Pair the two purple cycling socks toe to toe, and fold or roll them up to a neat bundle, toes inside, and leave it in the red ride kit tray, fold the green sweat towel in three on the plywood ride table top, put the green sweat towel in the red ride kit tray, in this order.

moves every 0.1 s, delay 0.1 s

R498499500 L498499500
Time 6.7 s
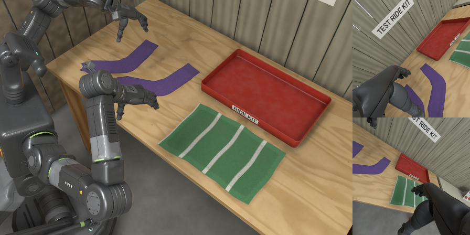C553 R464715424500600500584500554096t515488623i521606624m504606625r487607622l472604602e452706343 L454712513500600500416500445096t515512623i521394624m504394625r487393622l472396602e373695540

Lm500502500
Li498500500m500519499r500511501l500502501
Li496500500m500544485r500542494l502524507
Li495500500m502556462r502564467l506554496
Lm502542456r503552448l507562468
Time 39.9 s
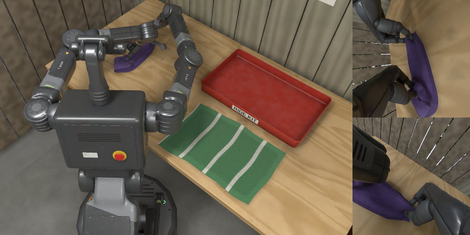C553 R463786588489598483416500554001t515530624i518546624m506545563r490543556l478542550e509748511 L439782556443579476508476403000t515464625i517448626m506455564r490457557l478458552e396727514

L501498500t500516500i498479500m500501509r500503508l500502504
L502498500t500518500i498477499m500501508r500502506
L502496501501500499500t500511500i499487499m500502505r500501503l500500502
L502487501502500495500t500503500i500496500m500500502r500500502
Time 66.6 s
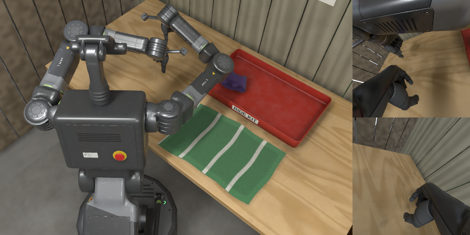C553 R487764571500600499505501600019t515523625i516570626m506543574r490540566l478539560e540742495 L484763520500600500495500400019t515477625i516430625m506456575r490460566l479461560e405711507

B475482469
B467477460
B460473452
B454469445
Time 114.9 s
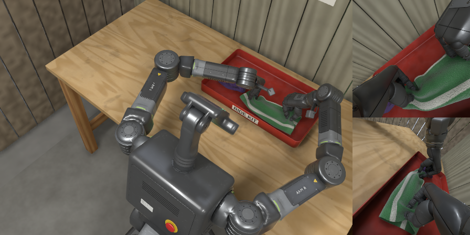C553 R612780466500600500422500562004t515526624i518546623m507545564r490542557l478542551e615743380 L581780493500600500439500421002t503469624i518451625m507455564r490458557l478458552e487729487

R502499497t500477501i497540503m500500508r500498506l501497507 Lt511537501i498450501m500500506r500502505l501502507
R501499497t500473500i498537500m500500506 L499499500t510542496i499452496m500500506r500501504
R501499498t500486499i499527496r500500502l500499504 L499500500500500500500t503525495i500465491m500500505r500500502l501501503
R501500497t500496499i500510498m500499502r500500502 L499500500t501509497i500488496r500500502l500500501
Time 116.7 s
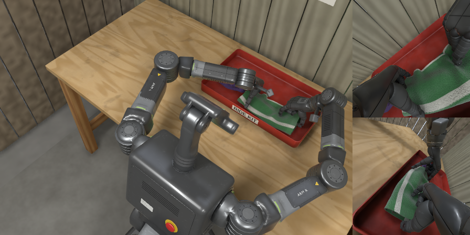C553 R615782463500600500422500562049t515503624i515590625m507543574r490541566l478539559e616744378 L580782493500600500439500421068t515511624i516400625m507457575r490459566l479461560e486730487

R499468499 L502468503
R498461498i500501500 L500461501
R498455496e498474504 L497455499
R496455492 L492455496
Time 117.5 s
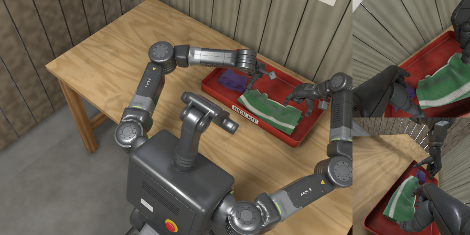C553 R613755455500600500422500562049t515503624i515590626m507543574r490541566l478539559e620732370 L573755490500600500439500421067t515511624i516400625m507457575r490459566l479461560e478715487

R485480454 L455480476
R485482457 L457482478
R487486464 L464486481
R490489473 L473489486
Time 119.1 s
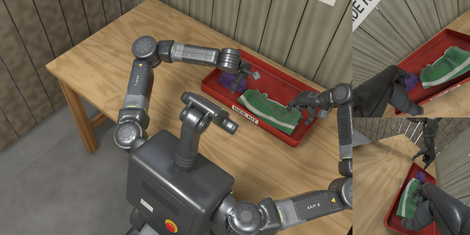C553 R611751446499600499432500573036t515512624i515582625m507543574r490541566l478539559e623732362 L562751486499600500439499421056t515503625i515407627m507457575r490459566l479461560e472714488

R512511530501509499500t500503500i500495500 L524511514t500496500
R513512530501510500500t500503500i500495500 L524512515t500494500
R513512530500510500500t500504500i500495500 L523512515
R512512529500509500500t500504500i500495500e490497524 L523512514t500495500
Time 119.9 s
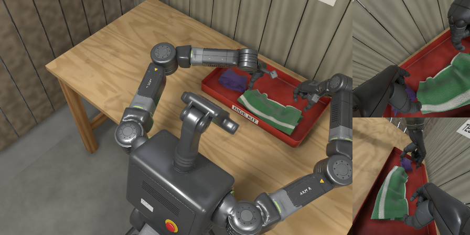C553 R621762469499600500451500587023t515520624i515571625m507543574r490541566l478539559e616733378 L580762497499600500439500421049t515491624i515399625m507457575r490459566l479461560e486721486

R504517508t500504500i500496500 L507518506t500496500
R503516504500501500500t500504500i500496500 L504517504t500496500
R502516503t500504500i500495500 L503516502
R501516503t500504500i500495500 L502515502t500497500
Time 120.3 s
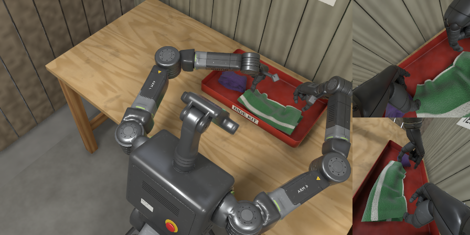C553 R623769472500600500453500588017t515524624i515567625m507543574r490541566l478539559e615736380 L583769499500600500439500421045t515488624i515399625m507457575r490459566l479461560e488724486

R501514502t500504500i500495500 L501514502
R500508501t500504500i501495500 L500509501t500498500
Rt500504500i501495500 Lt500498500
R499499499t500504500i501495500
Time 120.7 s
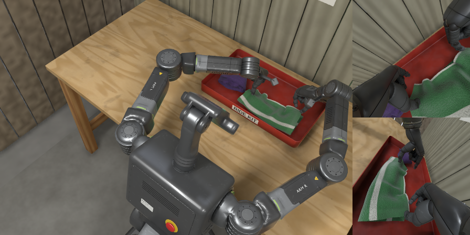C553 R624775473500600500453500588008t515529624i516560625m507543574r490541566l478539559e615739381 L584775500500600500439500421042t515485624i515399625m507457575r490459566l479461560e489727486

Rt500504500i500495500
Rt499504500i500495500 Lt500499500
Rt499505500i500495500 Lt500499500
Rt500505500i501495500
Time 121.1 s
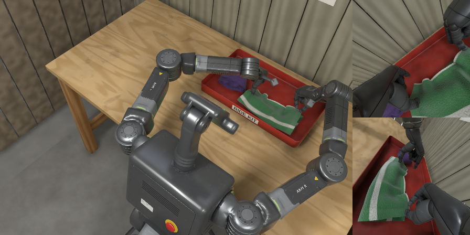C553 R624774473500600500453500588002t515533624i516555626m507543574r490541566l478539559e615739381 L584775500500600500439500421041t515484624i515399625m507457575r490459566l479461560e489727486

Rt500505500 Lt500499500i500504501m500500499l500500499
Rt500505500 Lt500489498i500514503m500500497r500500498l500500498
Rt500505500 Lt500499500i500503500m499500500r500500501l501500500
Lt500499500m500500501
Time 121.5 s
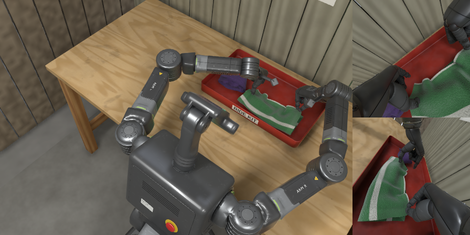C553 R624775473500600500453500588000t515538625i517551625m507543574r490541566l478539559e615739381 L584775500500600500439500421035t515481624i515405627m507457574r490459565l478461559e489727486

Rt501505498i501495498m500500499r500500499 Lt500501501i500493498l500500501
Ri500496498m500500498r500500498l501501498 Lt500500501i500494498
Ri500497499m500500497r500500497 Lt500499500i500495498
Rt500505499i499500500m500500499r500500499l500500499 Lt500497500i500494498
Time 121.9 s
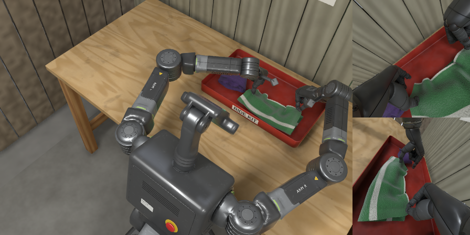C553 R624774473500600500453500588000t515538625i517548625m507543573r490541565l479539558e615739381 L584775500500600500439500421033t515479625i515407627m507457574r490459566l478461560e489727486

Rt500506499i500499500 Li500491498
hold
Rt501506498i501497499m500500499r500500499 Lt500497500
Rm500500498r500500498l501501499
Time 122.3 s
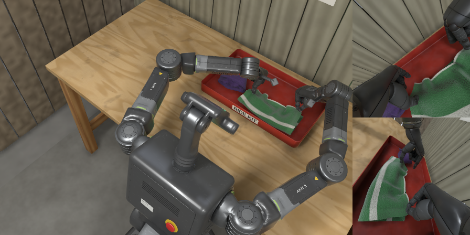C553 R624774473500600500453500588000t514539625i517551625m507543572r490541564l478539558e615739381 L584775500500600500439500421034t515477625i515400626m507457575r490459566l478461560e489727486

Rm500500497l501501498
Rr500501498 Lt500498500
hold
Rl500500499
Rr500500499 Lt500498500
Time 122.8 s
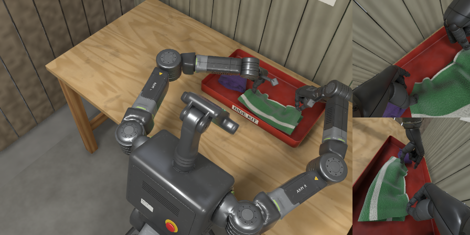C553 R624774473500600500453500588000t515540624i517551626m507543569r490541561l479540556e615739381 L584775500500600500439500421031t515474625i515399625m507457575r490459566l478461560e489727486

hold
Rt500504499m500501499
Lt500498500
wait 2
Rt501504498 Lt500498500
Ri501497498
Ri501497499 Lt500498500
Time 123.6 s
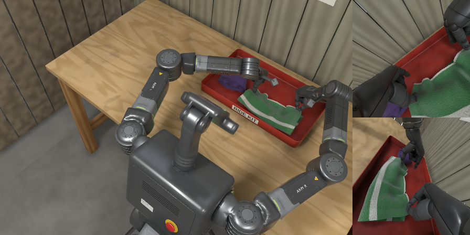C553 R624774473500600500453500588000t515540624i517551626m507544568r490541561l479540555e615739381 L584775500500600500439500421027t515470625i515399625m507457575r490459566l478461560e489727486

Lt500498500
Rt500503499i500497499
hold
Lt500499500
hold
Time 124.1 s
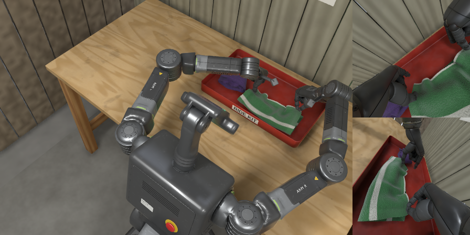C553 R624774473500600500453500588000t515540624i517551625m507544568r490541561l479540555e615739381 L584775500500600500439500421024t515466624i515399625m507457575r490459566l478461560e489727486

Lt500499500
Lt500498500
hold
Lt500498500
Lt500498500
Lt500498500
Lt500498500
Lt499497500
hold
Lt500497500
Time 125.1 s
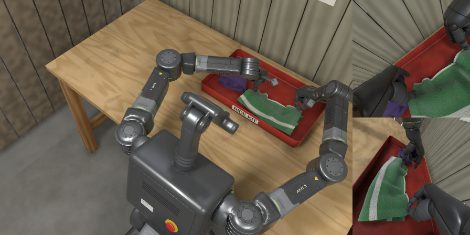C553 R624774473500600500453500588000t515540624i517551625m507544568r490541561l479540555e615739381 L584775500500600500439500421020t515462625i515399625m507457575r490459566l478461560e489727486

Lt500497500
Lt500497500
Lt500497500
Lt501492498i500507502m500500499r500500499
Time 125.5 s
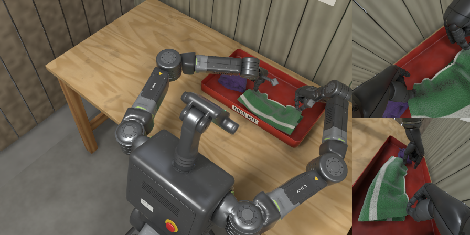C553 R624774473500600500453500588000t515540624i517551625m507544568r490541561l479540555e615739381 L584775500500600500439500421017t515459625i515399625m507457575r490459566l478461560e489727486

Lt502483493i501519503m500500497r500500497l501500497
Lt500499500i500502500m499500500r500501500l501500500
Lt499505502i500497498m500500501r500500501
Li500494498
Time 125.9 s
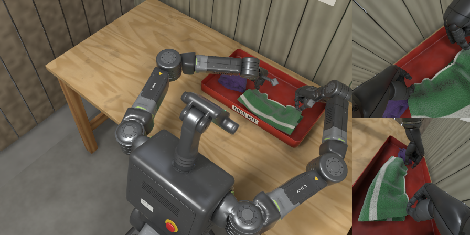C553 R624774473500600500453500588000t515540624i517551625m507544568r490541561l479540555e615739381 L584775500500600500439500421000t516448621i515412628m506457573r490460565l479461558e489727486

Lt500508502i506499500
Lt500508500i505512501
Li505512502
Li503512501
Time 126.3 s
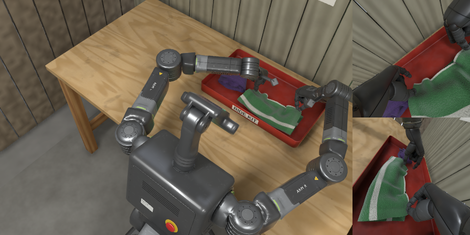C553 R624774473500600500453500588000t515540624i517551625m507544568r490541561l479540555e615739381 L584775500500600500439500421012t515461624i520411627m507457574r490460566l479461560e489727486

Li502509501
Li501510500
Li500509500
Li499510499
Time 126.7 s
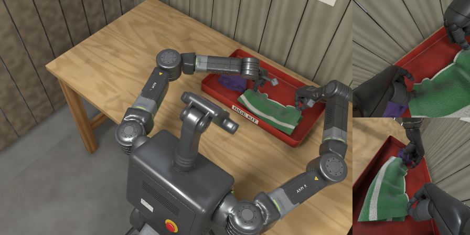C553 R624774473500600500453500588000t515540624i517551625m507544568r490541561l479540555e615739381 L584775500500600500439500421008t515463624i522424628m507457574r490460566l479461560e489727486

Li499509499
Rt500502499 Li499509499
Li500508499
Li500508499
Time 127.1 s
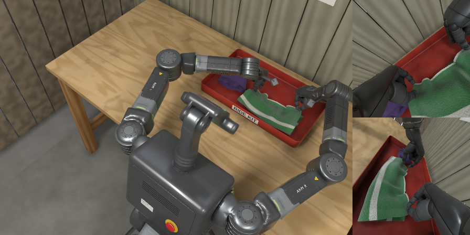C553 R624774473500600500453500588000t515540624i517551625m507544568r490541561l479540555e615739381 L584775500500600500439500421003t515463624i521435627m507457574r490460566l479461560e489727486

Li500507499
hold
R499504499 L499504500
R498512499 L498512500
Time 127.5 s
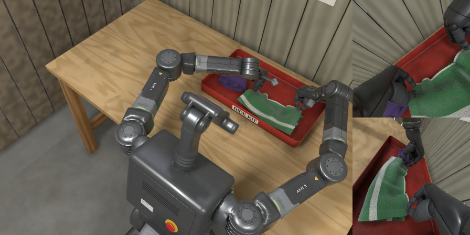C553 R624775473500600500453500588000t515539623i517551625m507544568r490541561l479540555e615739381 L584775500500600500439500421000t515463624i521443626m507457574r490460566l479461560e489728486

R499517499t500503499 L498517501e499508501
R499516499 L498516501e499507501
R499514499t502514495i503484493 L498512500e501505500
R499511499t503524490i505474487m500500499r499501499l500501499 L498511499
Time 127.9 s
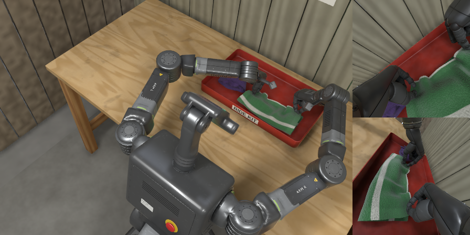C553 R624781473500600500453500588000t514540623i517551625m507544568r490541561l479540555e615743380 L584781501500600500439500421000t515463624i521443625m507457574r490460566l479461560e488730486

R499507499t504527487i507472484m500500497r499501498l500501498 L499507499
Ri506473485r500501497
Rt505527488i506473485m500500497l500501498 L500502500499500500500
Rt506527488m500501498r500501497l500501498
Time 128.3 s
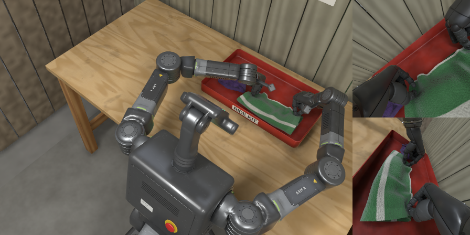C553 R624783473500600500453500588000t512541623i517548624m507544565r490542558l478541553e615744380 L583783500500600500439500421000t515463624i521443626m507457574r490460566l479461560e488731486

Rm500501498
Rt507527488i506472484
hold
hold
R501501498 L498502500
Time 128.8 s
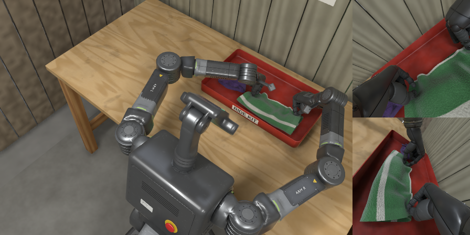C553 R624784473500600500453500588000t511541624i517548624m507545563r490543556l478542551e615744380 L584783500500600499439499421000t515463624i521443625m507457574r490460566l479461560e489731486

R502501497t507528487 L497502501
R503501497 L496501503
R503501496 L495501503
R503501496 L495501503
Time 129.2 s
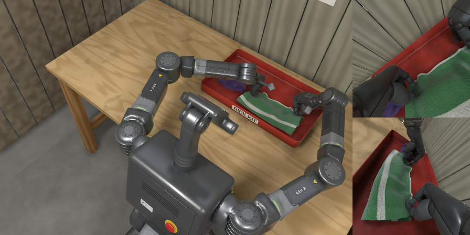C553 R625784472500600500453500588000t511542623i517548625m507545563r490543556l478542551e615744380 L583783501500600499439499421000t516463624i521443625m507457574r490460566l479461560e488731487

R502500496 L495502503
R502500496 L495502503
R503501496 L495501503
R503501496 L494501503
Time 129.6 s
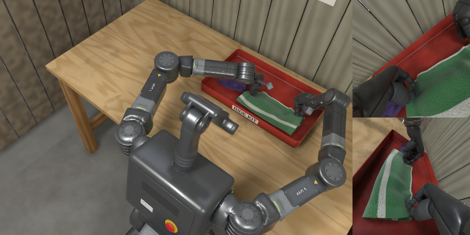C553 R626784471500600500453500588000t511543623i517548625m507545563r490543556l478542551e615744379 L582783502500600499439500421000t517462624i521443626m507457574r490460566l479461560e486731487

R504501496 L494501504
R504501496 L495501504
R504501496 L495501503
hold
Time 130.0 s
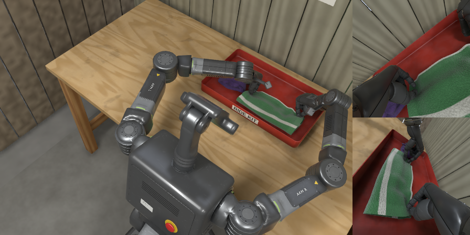C553 R627784471500600500453500588000t511543623i517548625m507545563r490543556l478542551e616744379 L580783503500600499438500421000t518462624i521443626m507457574r490460566l479461560e485731488

L496501502
hold
hold
hold
R501493497500500499500t507520492i504478489 L498495501t496510501i493492500
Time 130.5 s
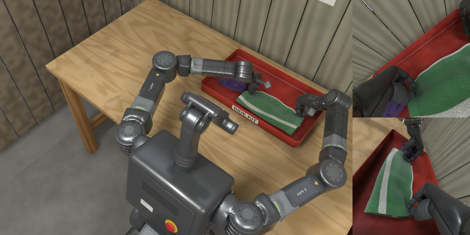C553 R627784470500600500453500588000t511543623i517548625m507545563r490543556l478542551e616744379 L580783503500600499438500421000t518462624i521443626m507457574r490460566l479461560e485731488

R501484497t505494502i500505501m500499505r500500503l500499501 L498487501501499501500t495518500i492485499
R500474498t502465503i497533504m500499508r500497505l500499505e500486501 L498477501t495526500i492480499
R498467499t502460502i498545502m500500508r500498505l501498505e499481503 L498469499501500500500t497529498i498482500
R497460497t501460499i498539500m500500506e499478503 L497461498t500519499i500484500e499480497
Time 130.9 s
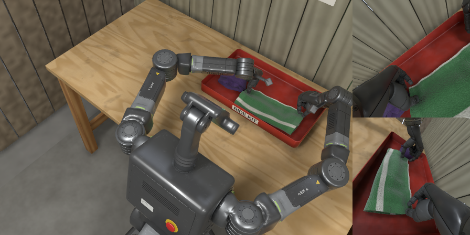C553 R627776470500600500453500588028t513517627i515575629m507544570r490540561l478541555e616739378 L580776504500600500439500421031t514486624i514424625m507456574r490460566l479461560e485728487

R496456494i500524497m500499504r500500502l500500502 L494456496t501513500i501484500e497477497
R491457484r500500502l500500502 L485457490t501511501i501483500
R485462472r500500502 L473463482t501510501i501487500
R480471461r500500502 L463470476
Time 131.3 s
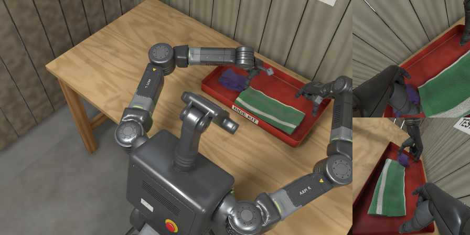C553 R624760464501600500453500588061t515495624i515599626m507543574r490540563l478540558e619732373 L574760500500600500439500421059t514503624i515403625m507456574r490460566l479461560e480719487

R477476456r500500502l500500501 L458476472
R475480454r500500502 L456479471500500500500i500499500e465488503
R475480454 L455480471
R476480455l501499501e507494460 L456481472
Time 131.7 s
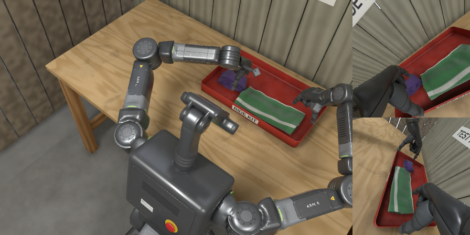C553 R615751447501600500453500588062t515495624i515599626m507543574r490540565l478540559e624731356 L558751489500600501439501421063t515506624i515401625m507456574r490460566l479461560e466715489

R477481457 L458482472
R481485464 L465485477
R486489472 L474489483
R492494485 L485494491
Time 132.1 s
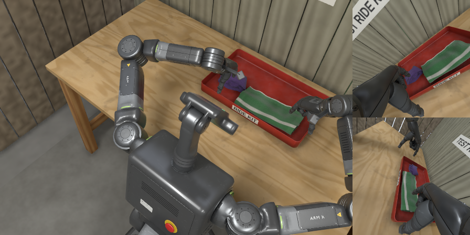C553 R608746434501600501453500588062t515495624i515599626m507543574r490540566l479539560e626730345 L545746481500600501439501421063t515506624i515401625m507456574r490460566l479461560e457713488

R496497494
hold
hold
hold
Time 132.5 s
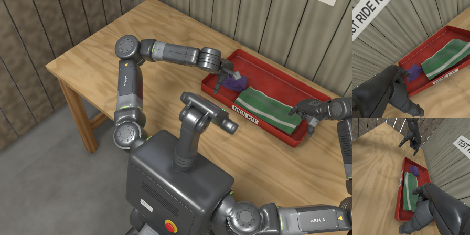C553 R607745431500600500453500588062t515495624i515599626m507543574r490540566l479539560e626730342 L543745480500600500439500421063t515506624i515401625m507456574r490460566l479461560e455712488

hold
L499499499
hold
hold
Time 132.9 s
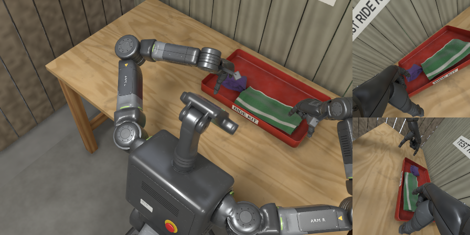C553 R607745431500600500453500588062t515495624i515599626m507543574r490540566l479539560e626730342 L543745480500600500439500421063t515506624i515401625m507456574r490460566l479461560e455712488

hold
hold
hold
hold
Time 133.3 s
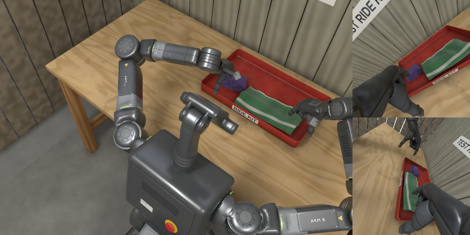C553 R607745431500600500453500588062t515495624i515599626m507543574r490540566l479539560e626730342 L543745480500600500439500421063t515506624i515401625m507456574r490460566l479461560e455712488

done
